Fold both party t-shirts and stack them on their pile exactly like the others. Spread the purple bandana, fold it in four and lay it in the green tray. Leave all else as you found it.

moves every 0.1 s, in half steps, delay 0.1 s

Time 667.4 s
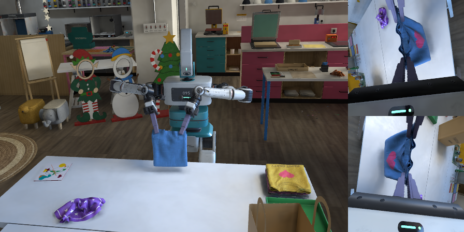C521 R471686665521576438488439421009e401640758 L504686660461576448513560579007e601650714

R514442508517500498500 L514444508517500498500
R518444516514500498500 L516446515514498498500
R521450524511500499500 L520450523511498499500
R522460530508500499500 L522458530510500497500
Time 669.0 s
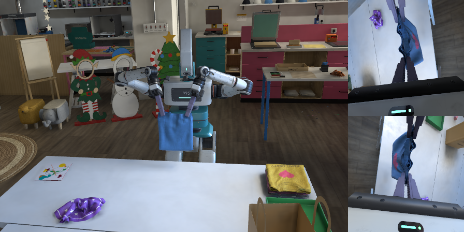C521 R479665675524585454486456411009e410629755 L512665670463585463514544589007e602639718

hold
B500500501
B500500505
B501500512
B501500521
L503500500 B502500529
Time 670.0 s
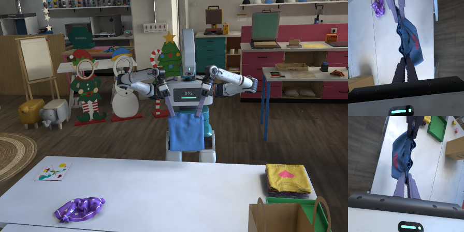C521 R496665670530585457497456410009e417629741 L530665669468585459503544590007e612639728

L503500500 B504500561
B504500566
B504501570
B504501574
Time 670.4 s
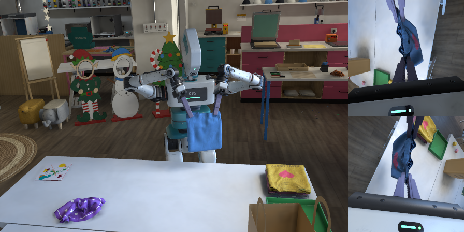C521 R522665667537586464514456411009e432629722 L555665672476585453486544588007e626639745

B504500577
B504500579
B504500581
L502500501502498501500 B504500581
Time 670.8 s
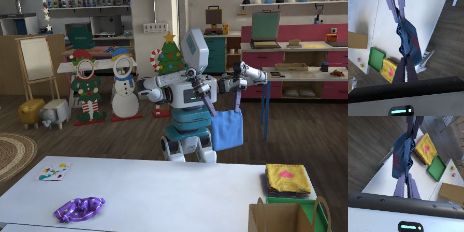C521 R555665669544586474535456417009e455629702 L586665682488585449466544583007e637639770

B504501581
B505501580
B505500579
B504500577
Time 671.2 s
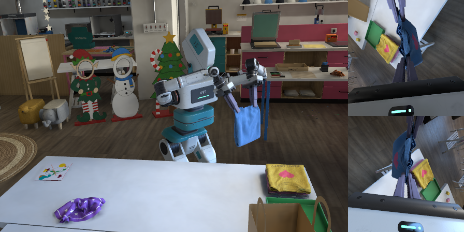C521 R589665681550586485554456428009e483629687 L616665701501585448445544571007e643639799

B503500573
B504500569
L498500499501500498500 B504500565
B503500560
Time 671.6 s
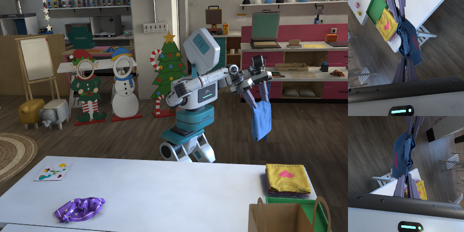C521 R616665698552586497569456442009e512629680 L637665724512585449430544557007e642639825

B503500554
B503501548
B502501542
B502500535
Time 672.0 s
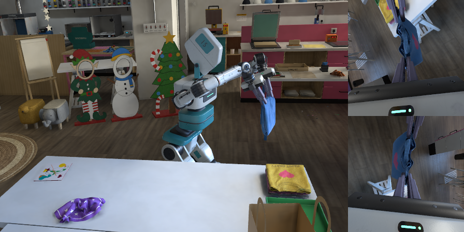C521 R633665715551586506578456455009e534629679 L650665744521586453422544545007e637639844

L498498499 B501500527
R498500496 L500500497500500500500 B501500519
B501500511
L498500499
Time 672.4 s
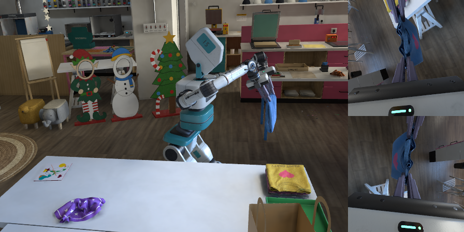C521 R641665725551586510582456462009e545629680 L655665755525586455418544538007e633639854

R498500499 B505500501
B515500500
B525500500
B534500500
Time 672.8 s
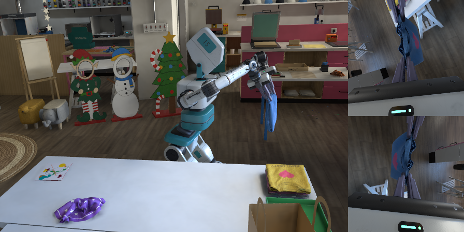C521 R643665724551585511582456463009e548629679 L657665755526585455418544537007e636639853

B542500501
B550500501
B556500500
B561500500
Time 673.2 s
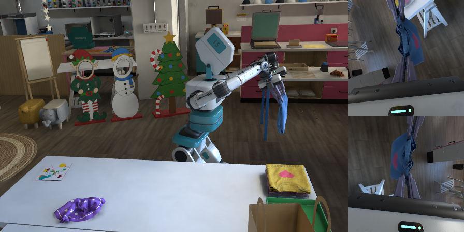C521 R660665717551585511582456463009e565629672 L674665748526586455418544537007e652639846

B564500500
B566500501
B567500501
B566500500
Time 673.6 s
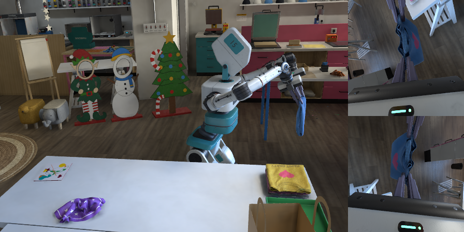C521 R686665706551585511582456463009e591629660 L700665736526586455418544537007e678639835

B564500500
B560500501
B555500501
B549500500
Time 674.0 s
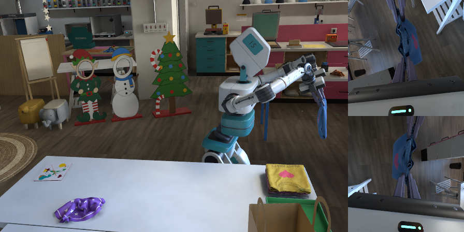C521 R713665694551586511582456463009e617629649 L726665725526586455418544537007e704639823

B542500500
B534500500
B525500500
B515500500
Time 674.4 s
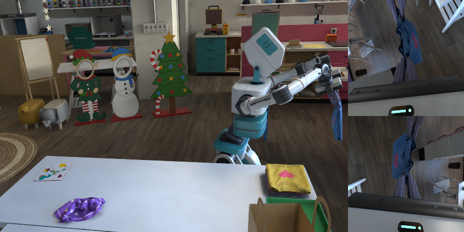C521 R730666687550586511582456463009e635629641 L744666717526586455418544537007e722639816

B506500500
B501500496
B500500489
B501500480
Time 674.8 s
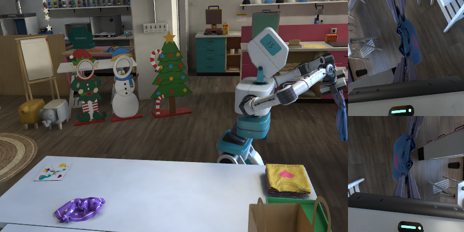C521 R734665685551586511582456463009e638629639 L747665715525586455418544537007e726639813

R500500497 L501500498 B503500471
L500500497 B503500464
B504500457
B504500450
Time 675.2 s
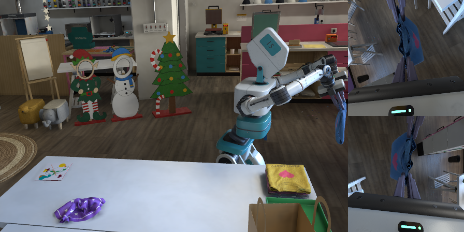C521 R728665675551586507578456456009e629629638 L744665704522586453421544544007e730639804

B504500443
R498500499 B504499438
L498498499500502500500 B505499433
B506500429
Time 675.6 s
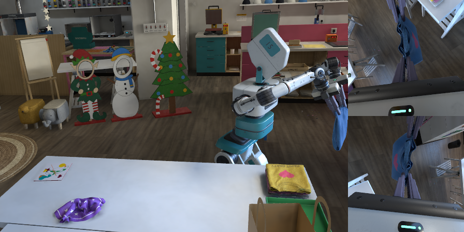C521 R713665656552585498570456443009e609629636 L734665682513586450430544556007e738639783

B506500425
R500500500 L500500500 B505500423
B505499421
R498498499500502500500 B506499419
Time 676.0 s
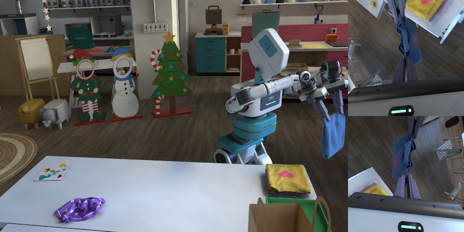C521 R689665635550585486555456429009e583629640 L716665656501586449445543571007e742639753

Re499492504 B506500419
R500500500 B506500420
B506500422
B505500425
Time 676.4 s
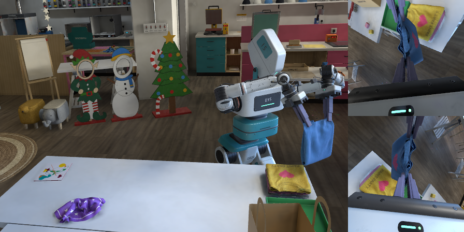C521 R658665620545585474535456417009e557628651 L689665633488586450465544583007e739639720

B505499428
B505499431
B505500436
B504500442
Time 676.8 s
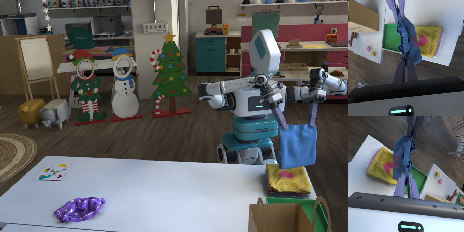C521 R628665613538585464516456412009e536628666 L661665619477586454484544589007e729639693

B504500448
R502500501 B503500454
L502500501 B503500462
B502500470
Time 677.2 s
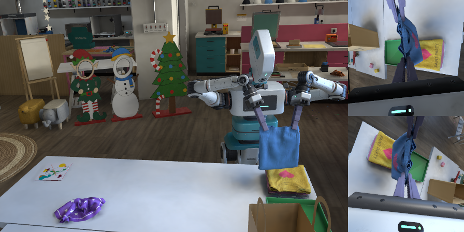C521 R605665612532585459501456410009e524628680 L638665613470586458499544590007e718639674

B502500477
R503500500 B501500485
L503500500 B501500493
hold
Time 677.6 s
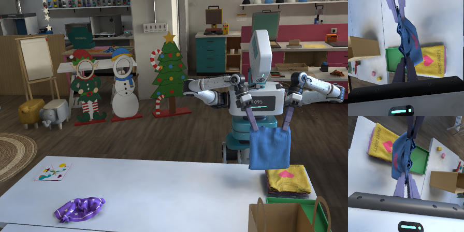C521 R595665613528585456494456410009e519628687 L628665611467586460506544590007e713639667

hold
hold
hold
hold
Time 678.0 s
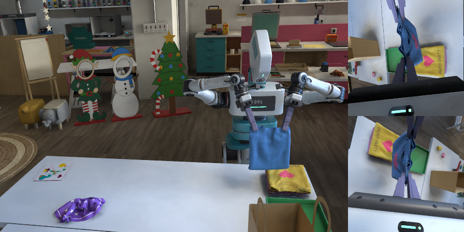C521 R595665613528586456494456410009e519628687 L628665611467586460506544590007e713639666

hold
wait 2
R502500501 L502500501
R507500508 L508500506
R516500515500502500500 L514500511502502501500
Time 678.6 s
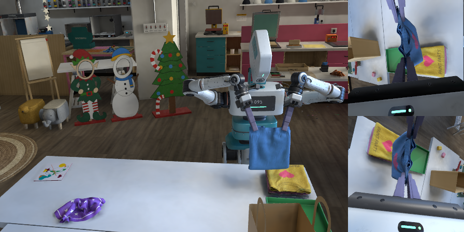C521 R595665613528586456494456410009e519628687 L629665611467586461506544590007e713639666

R524500524503502500500 L524500518503502500500
R531500532503504500500 L530500526503504500500
R536500538503504500500 L535500530503504500500
R541502542504504501500 L540502534506504499500
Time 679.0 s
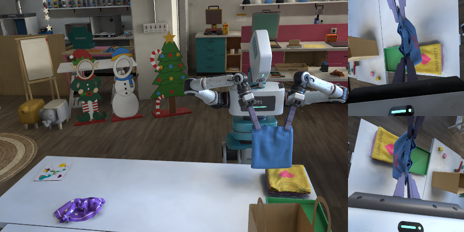C521 R600666618527586457492457410009e520627687 L633665615466586462507543590007e718640669

R541504542506504499500 L540504536506504499500
R541502542506504499500e522478502 L539504538506504499500
R540502544503504500500 L539504541506506499500
R540504546503504500500 L539504541506506499500
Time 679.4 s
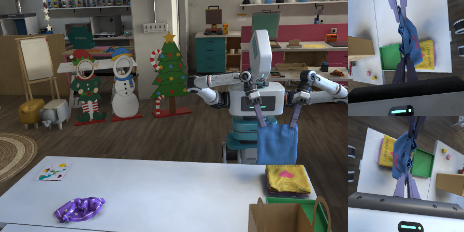C521 R609666627526587459490460409009e525623686 L642666623465587466510540591007e726643673

R538508545506504499500 L538506540506504499500
R537510544508502499500 L535512543506502499500
R535516543507502498500 L535518543506502499500
R534524542507502498500e518490499 L534524542507502498500e534510532
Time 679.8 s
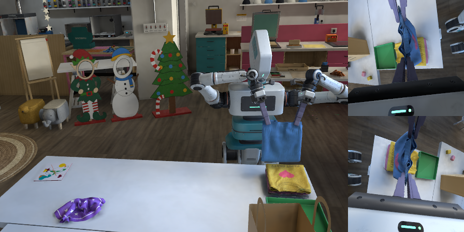C521 R618668637525589461487464408009e530619686 L651668632464588470513536592007e734646679

R529528538507500498500 L529526538507502498500
R523526533506500499500 L525524533506502499500
R519520525504500498500 L519522525
R514514518503500500500 L514516518504500498500
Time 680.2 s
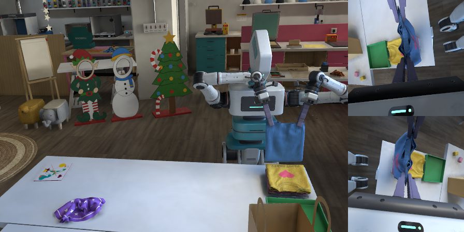C521 R624673645526590465486468406009e534618685 L657673640464590474514532594007e741649685

R507506508503502500500
R502502501 L500502503
hold
hold
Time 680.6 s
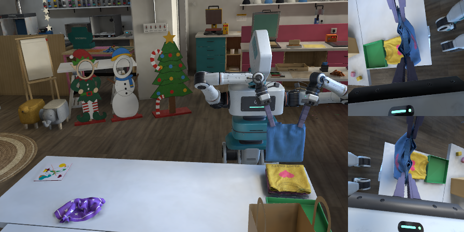C521 R626675648526591466485469406009e535618684 L659675643465591476514531594007e743650687

hold
hold
hold
hold
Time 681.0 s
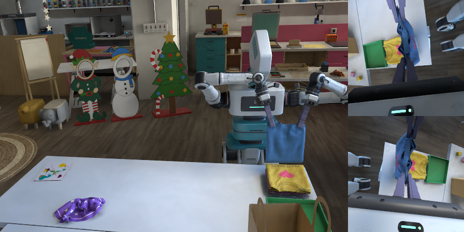C521 R626675648526591466485469406009e535618684 L659675643465591476514531594007e743650687

hold
hold
hold
hold
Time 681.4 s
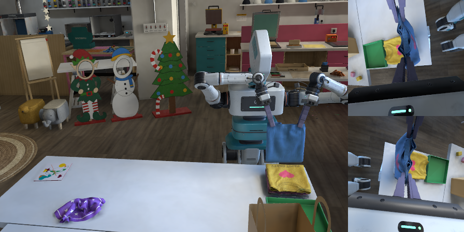C521 R626675648526591466485469406009e535618684 L659675643465591476514531594007e743650687

hold
hold
hold
hold
hold
